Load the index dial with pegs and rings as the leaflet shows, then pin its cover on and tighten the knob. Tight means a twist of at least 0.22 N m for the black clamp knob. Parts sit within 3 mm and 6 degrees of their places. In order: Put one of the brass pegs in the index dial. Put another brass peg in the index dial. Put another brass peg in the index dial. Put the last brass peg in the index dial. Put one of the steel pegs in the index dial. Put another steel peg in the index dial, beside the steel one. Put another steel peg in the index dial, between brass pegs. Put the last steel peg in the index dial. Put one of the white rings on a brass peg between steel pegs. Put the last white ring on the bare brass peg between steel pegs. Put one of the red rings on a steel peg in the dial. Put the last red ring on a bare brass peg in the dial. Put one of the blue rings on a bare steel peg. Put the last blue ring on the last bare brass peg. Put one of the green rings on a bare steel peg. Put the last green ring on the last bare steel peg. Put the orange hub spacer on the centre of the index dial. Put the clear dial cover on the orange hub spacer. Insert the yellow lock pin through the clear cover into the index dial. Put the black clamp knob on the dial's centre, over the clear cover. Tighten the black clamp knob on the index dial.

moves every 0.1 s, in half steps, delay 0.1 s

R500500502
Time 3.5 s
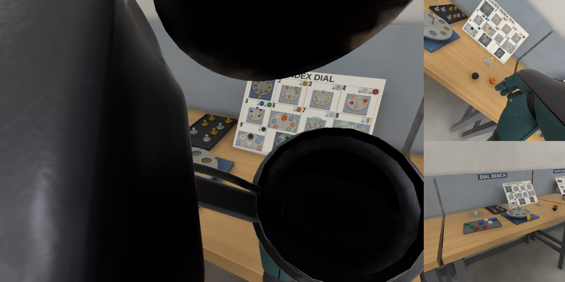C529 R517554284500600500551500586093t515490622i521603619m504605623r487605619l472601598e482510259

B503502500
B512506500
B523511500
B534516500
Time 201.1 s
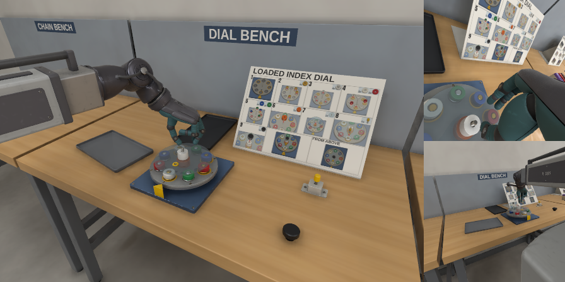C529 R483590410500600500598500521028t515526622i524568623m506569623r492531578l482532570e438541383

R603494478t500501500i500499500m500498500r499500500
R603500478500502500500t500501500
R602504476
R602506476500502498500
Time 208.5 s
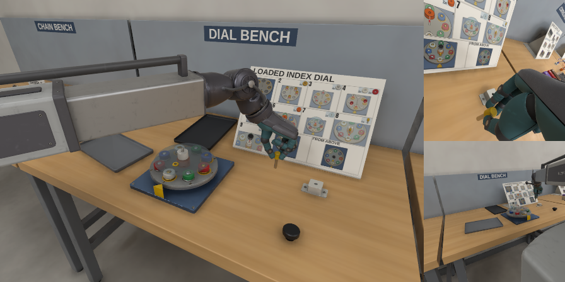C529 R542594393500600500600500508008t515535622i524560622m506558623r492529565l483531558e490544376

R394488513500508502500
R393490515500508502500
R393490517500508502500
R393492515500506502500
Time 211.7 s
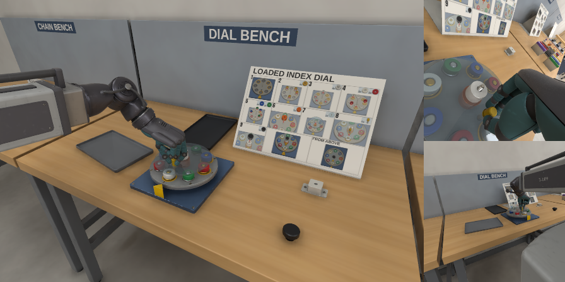C529 R472602402500600500600500490008t515536622i524560622m507558623r493529564l483531557e428550382

Rr499500500l499500500
Rt500499500i500504501m500501500r500500499l501500500
Ri500505501r500500499l501500500
Rt500497500i500503500m500503500
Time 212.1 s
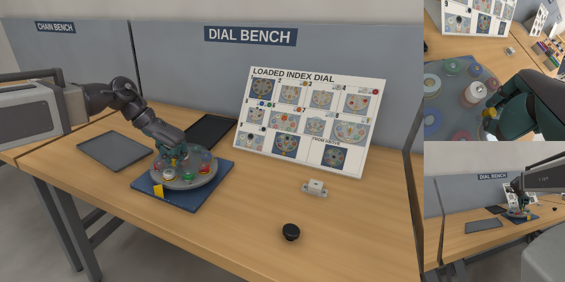C529 R472602402500600500600500490012t515534622i524562623m507560624r492529564l482531557e428550382

Rt500495500i500504500m500506500r500500503l500500504
Rm500507500l500500505
R502502500r499501509l500501509
Rm500502499r499501506l500501506
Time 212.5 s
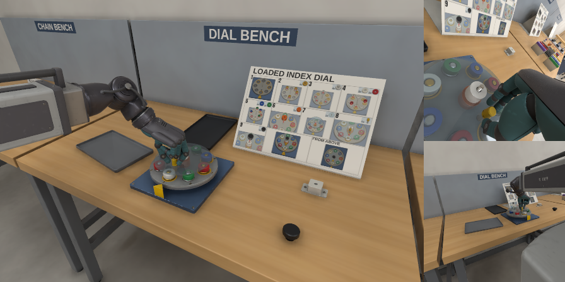C529 R472602402500600500600500490021t515530622i524567623m507565623r493529567l482530560e428550382

Ri500499500
Rr500501503l500501502
Rr500501503l500501502
R502496500r500501503l500501502
R502484500r499501503l500501504e500484500
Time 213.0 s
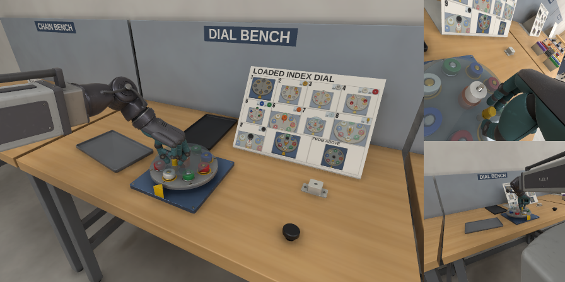C529 R472602402500600500600500490023t515529622i524567623m507567623r492530574l482531566e428550382

R502468500e500468500
R502454502l500500502e500456500
R502454502l500500501e500456500
R502462500e500462500
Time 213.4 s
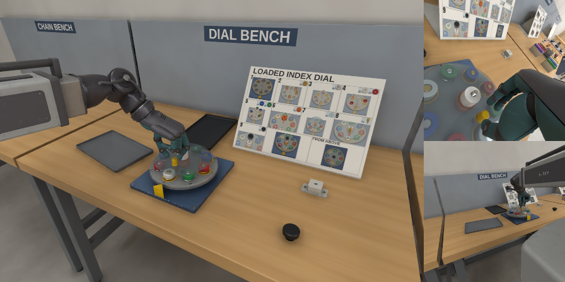C529 R472597402500600500600500490023t515529622i524567623m507567623r491531578l482532570e428544382

R502464500e500464500
R500466500e500464502
R500464500e500462500
R502468502e500466500
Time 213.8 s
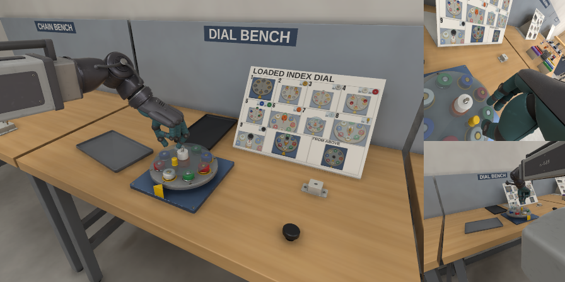C529 R472587402500600500600500490023t515529622i524567623m507567623r491531578l482532570e428535382

R502482502e500478502
hold
hold
R502500500
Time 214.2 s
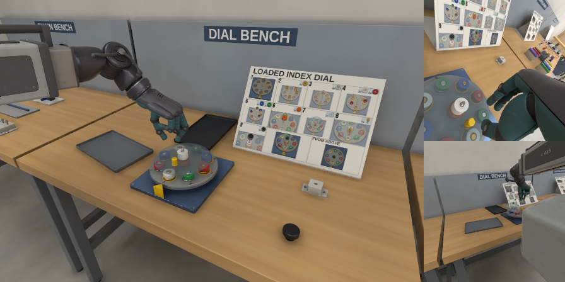C529 R472582402500600500600500490023t515529622i524567623m507567623r491531578l482532570e428530382

hold
hold
R511498493
R526496483500496500500
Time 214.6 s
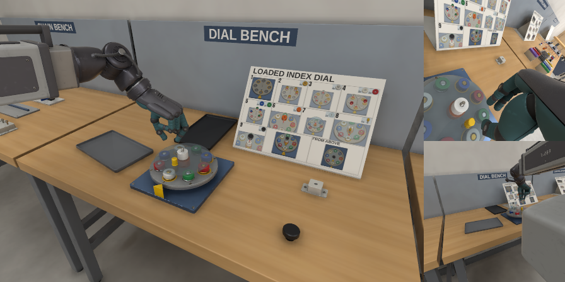C529 R472582402500600500600500490023t515529622i524567623m507567623r491531578l482532570e428530382

R548502466500492500500t500496500i500504500m500504500
R570514450500490500500t500492500i500507500m500507500
R584524440500488500500t500490500i500510500m500510500
R588526436500486500500t500491500i500508500m500508500
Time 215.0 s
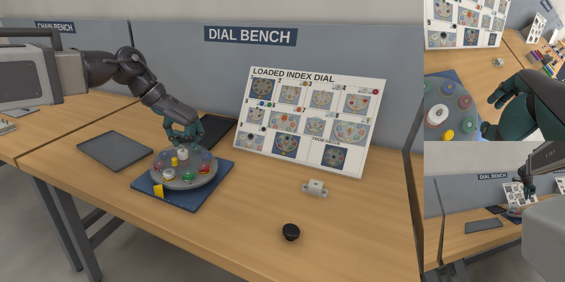C529 R482583395499600500600501495030t515525622i524570623m507570623r491531578l482532570e436531375

R590528436500486498500i500505500
R590530436500486498500
R588530438500486498500t500499500
R586530438500488498500
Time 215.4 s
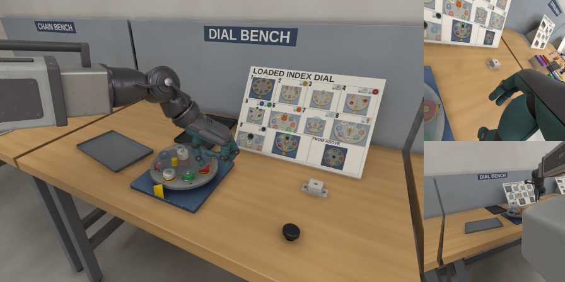C529 R503590379499600500600501508046t515517622i524578623m507578623r491531578l482532570e453536362

R586532436500488498500
R588532436500486498500
R588532438498486498500
R586534438498488498500
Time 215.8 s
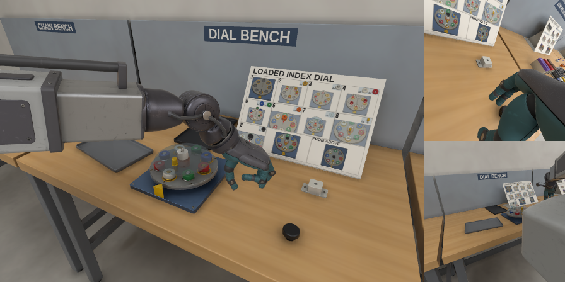C529 R522597365499600500598501518047t515516622i524578623m507578623r491531578l482532570e471542349

R584536440500488498500
R581538443500488500500
R564538455500490500500
R537536474500494498500
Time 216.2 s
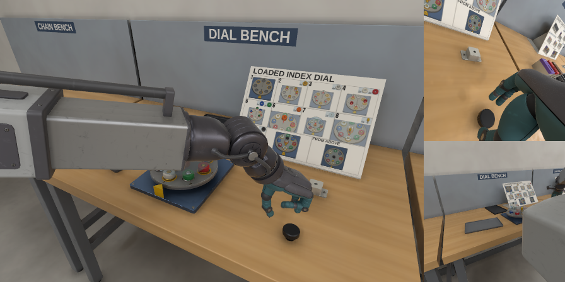C529 R540605352499600500596501527047t515516622i524578623m507578623r491531578l482532570e489549337

R516524488
hold
hold
hold
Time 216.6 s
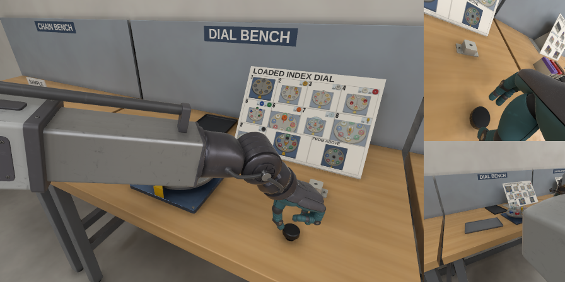C529 R543609350500600500596500529047t515516622i524578623m507578623r491531578l482532570e494554333

hold
hold
R500500504
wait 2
R500502502
R500508502
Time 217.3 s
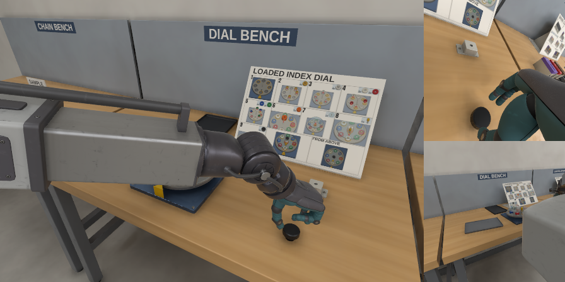C529 R543609350500600500596500529047t515516622i524578623m507578623r491531578l482532570e494554334

R500518504
R500526504
R500530502
R500526502
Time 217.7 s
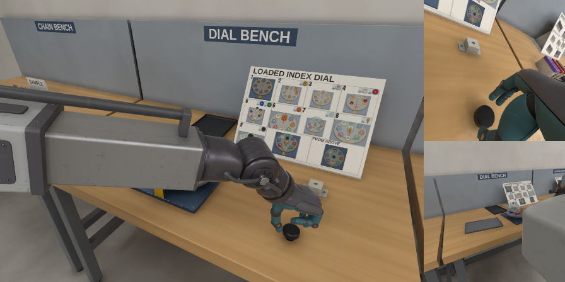C529 R543613350500600500596500529047t515516622i524578623m507578623r491531578l482532570e494557334

R500522502
R500512502
hold
hold
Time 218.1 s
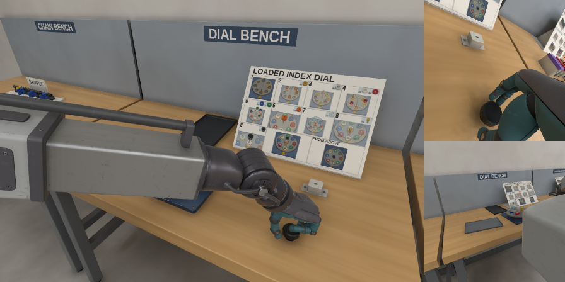C529 R543618350500600500596500529047t515516622i524578623m507578623r491531578l482532570e494561334

Rt500504500i500496500m500497500
Rt500505500i500495500m500496500
Rt500505500i500495500m500496500
Rt500504500i500494500m500496500
Rt500504500m500496500
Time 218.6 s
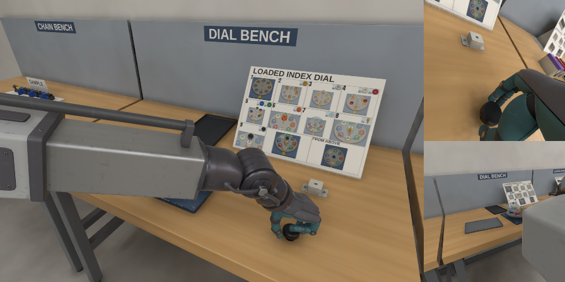C529 R543617350500600500596500529038t515521622i524574623m507575623r491531578l482532570e494561334

Rt500504500m500496500
Rt500502499i500497499m499500500
Rt500506498i499495499m500499499r500499497l501500499
Rt501510497i499493499m500497499r501499496l502499496
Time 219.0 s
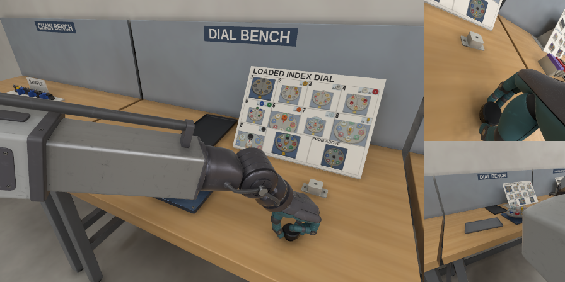C529 R543617350500600500596500529034t515522622i524571623m506572623r491531578l482532570e494561334

Ri499494499m500496499
R500490502i499493499r500499496l502499496
R500472502t501510498m500496499r500499496l501499496
R500460502r500499496l501499496
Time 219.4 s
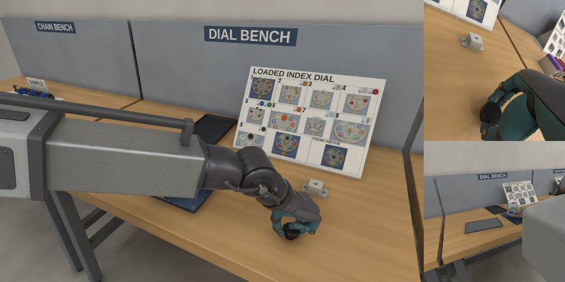C529 R543616350500600500596500529032t515524622i524570623m506571622r492530574l483531565e494560334

R500460502i499493499r500499496l501499496
R500470500t501511498m500496499r500499496l501500497
R500486500r500499496l500500497
Ri499492499r500499496
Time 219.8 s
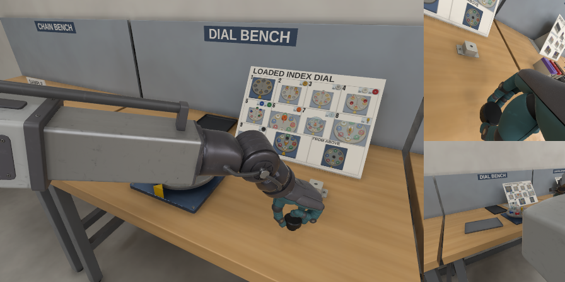C529 R543609350500600500596500529032t515524622i524570623m506571622r492529570l484530560e493553334

Rm500495499r500499496l500501498
Rt502512497r500500496
R493494509500496500500t502511497
R481482522500492500500i499493499m500496499
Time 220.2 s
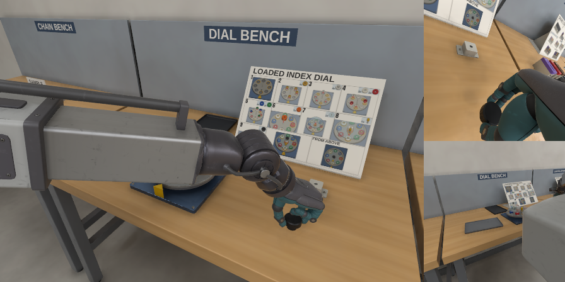C529 R543608350500600500596500529031t515523622i524570623m506571622r492528566l483531557e493553334

R461472540500484500500t501510498m500497499r500501498
R439470557498476500500t501509498
R425470570500470500500i499494499r500501498
R420472575500468502500t500508498
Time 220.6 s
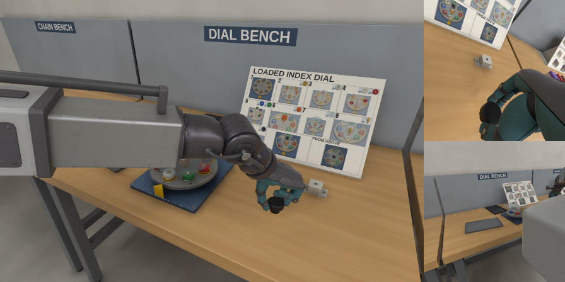C529 R532603360501600500591500542032t516523622i524570623m506571622r492529565l483531557e487549338

R420472577500468502500m500498499
R422474577502468502500
R422474577502468500500
R420476575500468500500t501510498m500496500
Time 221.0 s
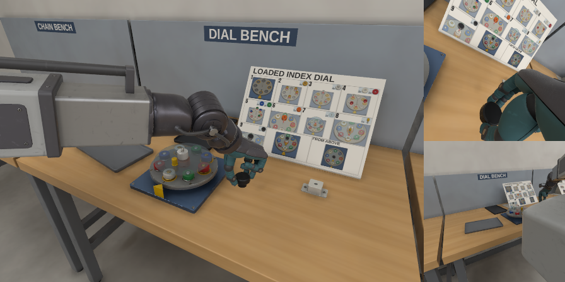C529 R515597376500600500578500563032t515523622i524570623m506571622r492529564l483531557e474543346

R420476577500468502500t502511497i499493498m500496499
R420476577502466502500i499493499
R420478577502466502500
R420480577502468502500t501512497i499492499m499496499
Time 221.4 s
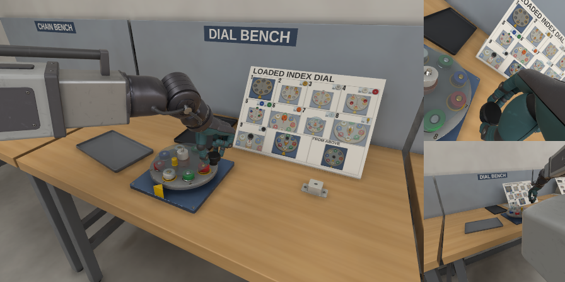C529 R500592390501600499563500578031t516523622i524570623m506571622r492529564l483531557e463538356

R422482577502468502500m499495499
R425484574500468502500
R438494561500474502500t501511498m500496499
R461510538502484502500t500510498i499493499
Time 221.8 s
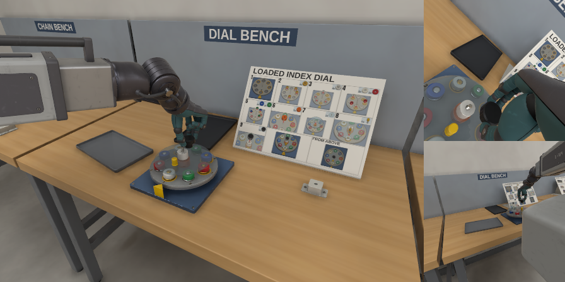C529 R482588406501600499543501590031t516524622i524570623m506571623r492529564l483531557e453535366

R483516520502492502500t500509498m500497499
R495510507
R500502502t501508498i500494499
Rm500498499
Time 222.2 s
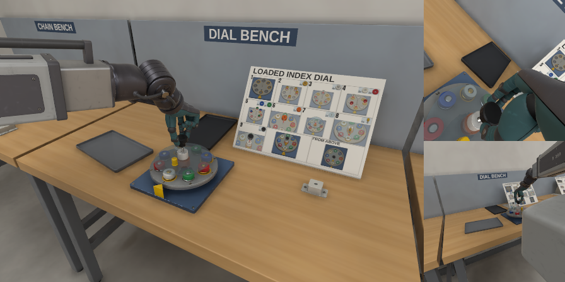C529 R477590412500600500535501594032t515523622i524570623m506571623r492529564l483531557e451536370

hold
Ri499495499
Rt501510498i499494499m500497499
R504502500t501511497m500496499
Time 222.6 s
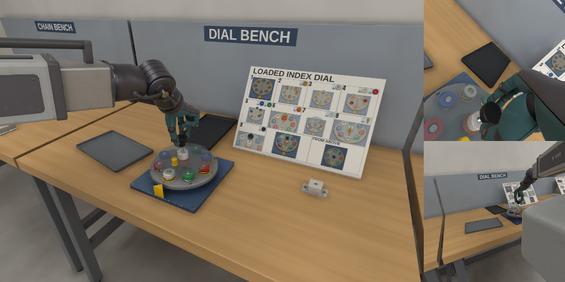C529 R477590412500600500535500594032t515523622i524570623m506571622r492529564l483531557e451536370

Rt501512497i499492499
R502500500m500495499
hold
Rt501511497m500496499
Rt501509498i499493499
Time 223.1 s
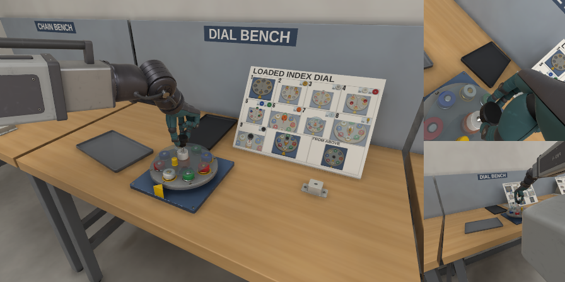C529 R477590411500600500535500594031t515524622i524570623m506571622r492529564l483531557e451536370

R500502502i499494499m500497499
R500506502t501508498
R500512502
R500514500
R500516500
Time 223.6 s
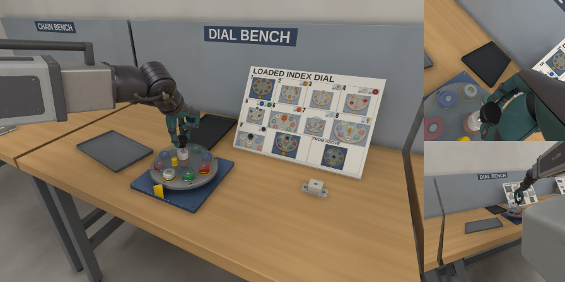C529 R477590412500600500535500594032t515523622i524570623m506571622r492529564l483531557e451537370

R500514500t501510498
R502508502i499493499
hold
hold
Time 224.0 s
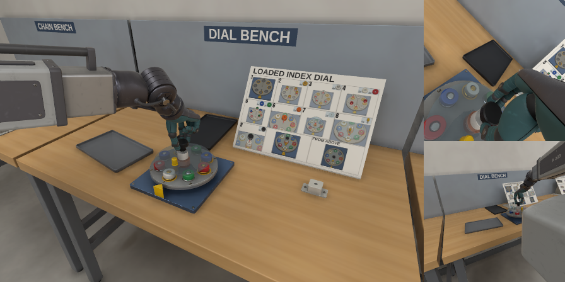C529 R477593412500600500535500594032t515523622i524570623m506571622r492529564l483531557e451540370

R500502500500516498500t501512497m500496499
R500502500500534500500t501513497i499492498
R500502500500554500500
R500502502498572500500t502512497
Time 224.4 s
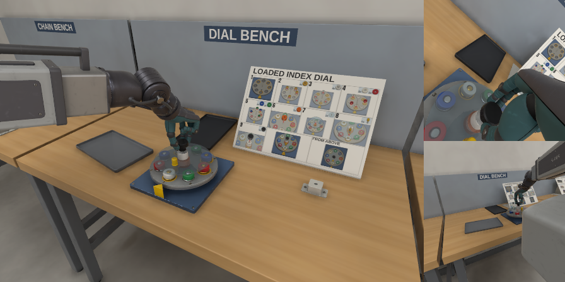C529 R477593412500600500551500586031t514524622i524570623m506571622r492529564l483531557e448540370

R500502502498586500500t502513496i499491498m500494498
R500502502500594500500t503516496i498489498m500492498
R500504502500600500500
R500504500498604500500
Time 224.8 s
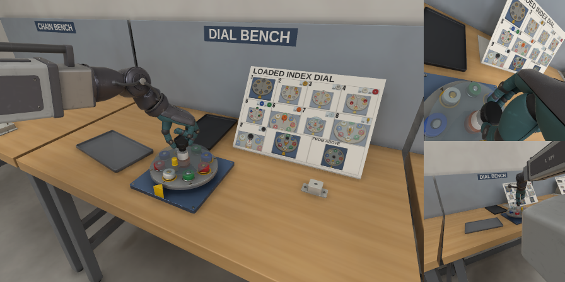C529 R477594412499600500589500546031t514525622i524570623m506571622r492529564l483531557e437539378

R500504500496606500500i499488498
R500504502496608502500
R500504502498608502500t502513496
R500504502498608502500i498489498m500493498
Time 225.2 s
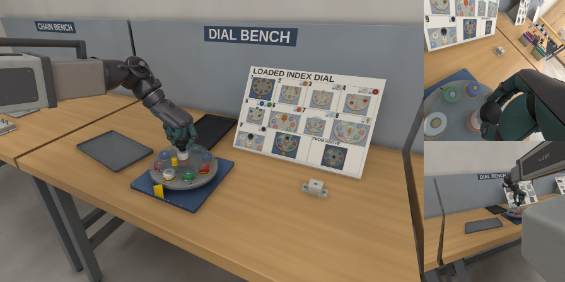C529 R477593412500600501591501459031t515525622i525570623m506571622r492529564l483531557e434540397

R500504500498608502500t502512497
R500504502498606502500t501512497i498490498m500494498
R500504502498598504500
R500504502498588504500
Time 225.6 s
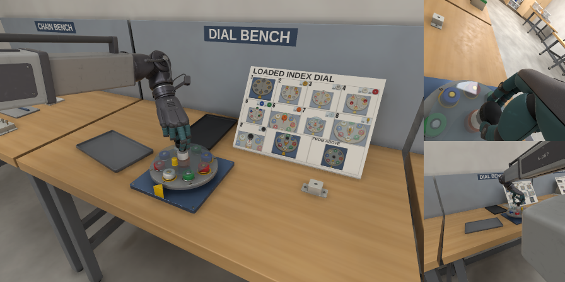C529 R477593412502600501535500406031t516524622i525570623m506571622r492529564l483531557e446540415

R500504502500568504500
R500504502500548504500t501514496i498489498
R500504502500528504500m499494498
hold
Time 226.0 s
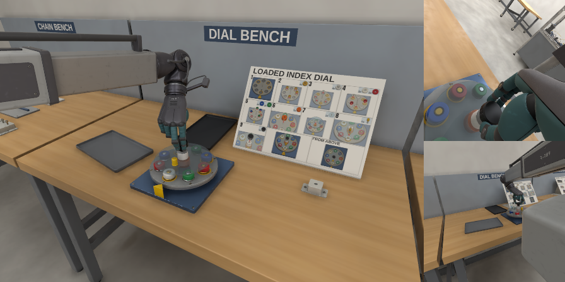C529 R477593412501600500491500400031t516524622i524570623m506571622r492529564l483531557e459541421

Rm500493498
R498504502
Rt500513497i498490499m500494499
Rt500506499i499496500m500498500r500500499
Rt499500500i500501500m499500500r500500499l500500499
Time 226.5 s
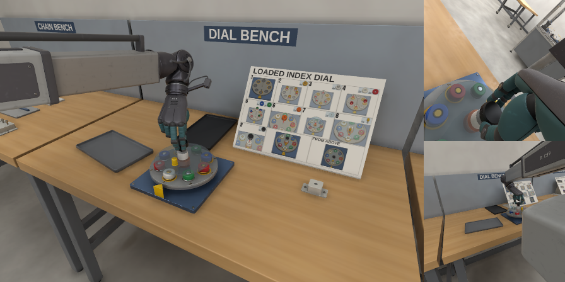C529 R477593412500600500489500401031t516524622i524570623m506570622r492529564l483531557e460541421

Rt500499500m500501500r499500500l499500500
Rr499500500l500500501
Rt500499500i500501500m500501500r500500501l500500501
Rt500498500i500502500m500503500r501500500l501500500
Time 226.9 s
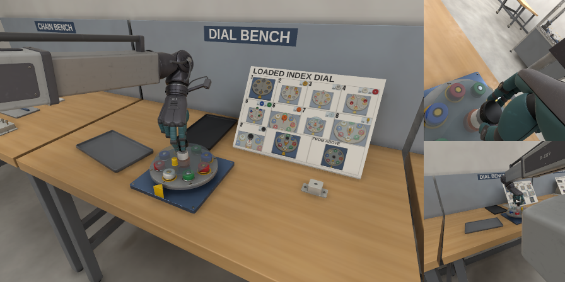C529 R477594412500600500489500401035t516522622i525572623m506572622r492529565l483531557e460541421

Rt500496500i500504500m500504500
hold
Rm500501500r499500502l500500502
Ri499502499r499501507l500500508
Rt499500500i499501499r499501505l500500506
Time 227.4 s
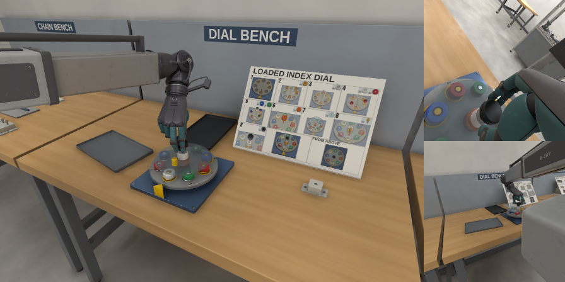C529 R477594412500600500489500401041t516519622i525576623m506576622r493529565l483531556e460541421

Rt499500500m500501500l499501508
R504498498500488500500r499501503
R506498499500472500500l500501505
R504498500500450500500r500501503
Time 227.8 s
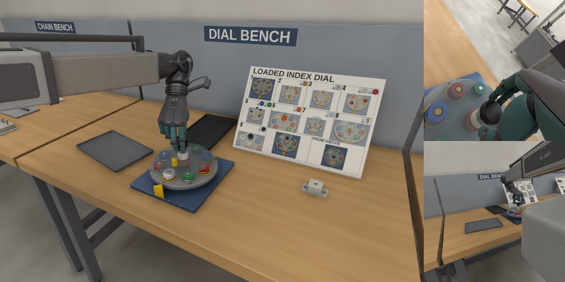C529 R477594412500600500492500400043t515519622i524577622m506576622r492530572l482531565e460541421

R500500500500430498500r500501503l500501502
R500500500500412498500l500501502
R500500500500400500500r500500502l500501502
R500500500502394500500
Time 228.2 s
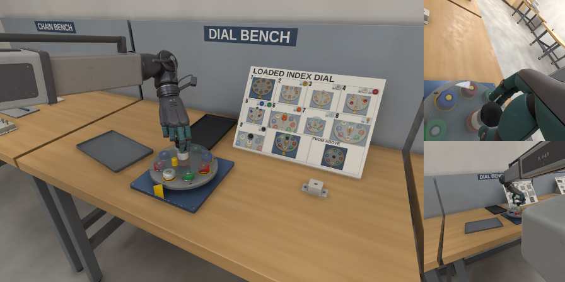C529 R478594412500600500541500409043t515519622i524577622m506577622r491531576l482532568e448541416

R500500500502394498500r500500501
R500498498502394498500
R500500498502394498500
R500500500502394498500l500500501
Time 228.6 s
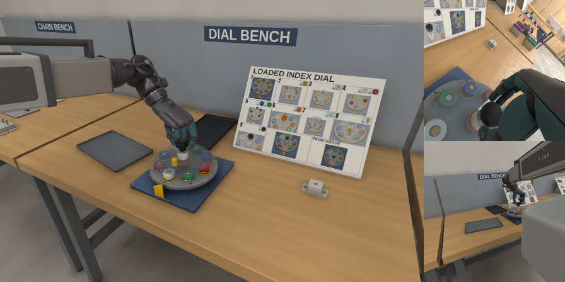C529 R478594412499600499594501465043t515519622i524577622m506577622r491531578l482533569e436540399

R500498500502394498500
R502498498504396498500
R502498498504402498500
R504500498502404498500l501500501
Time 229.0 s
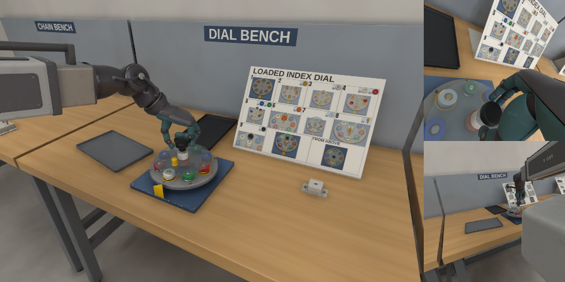C529 R477594412499600499591501542043t515519622i524577622m506577622r491532578l481533570e437539380

R504500500502404500500
R504500500504402502500
R504500500504398502500
R504500502502394502500
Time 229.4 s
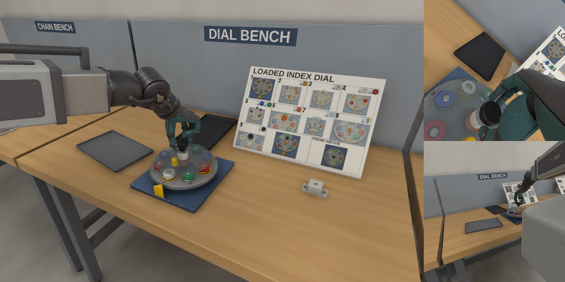C529 R477594411500600498539501592043t515519622i524577622m506577622r491532578l482532570e450540371

R502498502502392502500
R502498502502392502500
R502500500502394502500
R502502500500394504500
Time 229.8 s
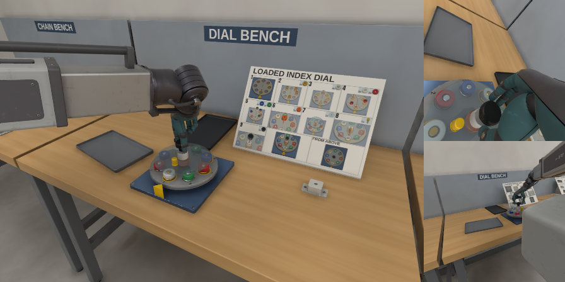C529 R477593411501600499471501596043t515519622i524577622m506577622r491532578l482532570e470540374

R502502502498394502500
R502500502498398502500
R502500502498408502500
R502500502498424502500
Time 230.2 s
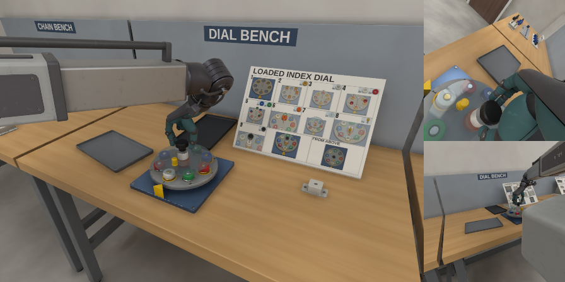C529 R477594411502600501408501538043t515519622i524577622m506577622r491532578l482532570e483541390

R500498502498444502500
R500498500498464502500
hold
hold
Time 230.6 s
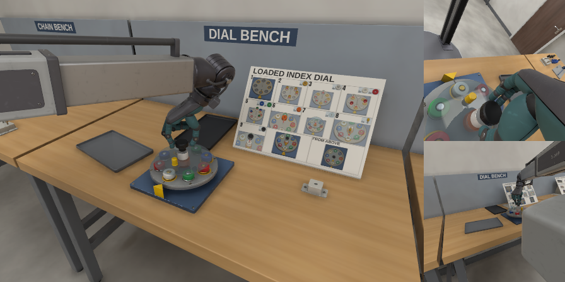C529 R477593411501600501400501498043t515519622i524577622m506577622r491532578l482532570e485541401

hold
Rt500503500i500497500m500498500
Rt500505500i500495500m500496500
hold
Rt500504500m500496500
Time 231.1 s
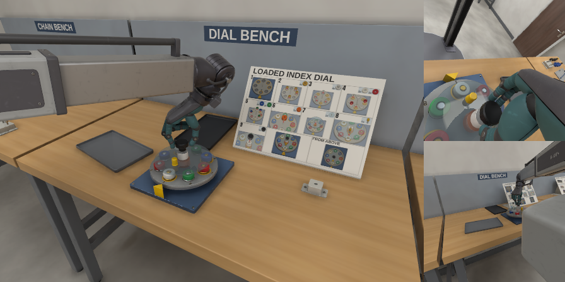C529 R477593411500600500400500494038t515521622i524574622m506575622r491532578l482532570e485541402

Rt500504500i500497500m500496500
Rt500499500m500496500
Rt500502499i500502500m500499500
Rt501509498i500499500m500497499r500499498l501500499
Rt501516496i499495500m500494498r500499496l501499496
Rt501510498i499497500m500496499l502499496
R500500500500506500500t501510497i499496499m500495498r500499496l502499496
